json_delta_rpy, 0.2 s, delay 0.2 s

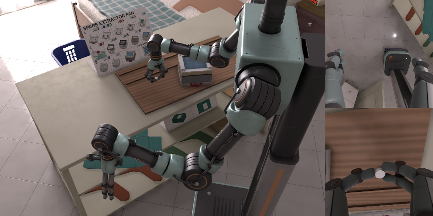R 508 -367 94, 1 0 -100, 78 63 1, 11, tips 0 -15 129, 12 13 130, -12 13 130. L 512 318 193, 0 0 -100, 0 -100 0, 126, tips 0 75 145, 12 -74 147, -12 -74 147. Base. Camera 188 904 1214, 16 -68 -71, -98 -21 -2

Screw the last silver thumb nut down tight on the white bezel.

{"right": {"position": {"x": -21.5, "y": -47.5, "z": 10.6}, "rotation": {"roll": 0.0, "pitch": 0.0, "yaw": 11.8}, "grip": 0.00}}
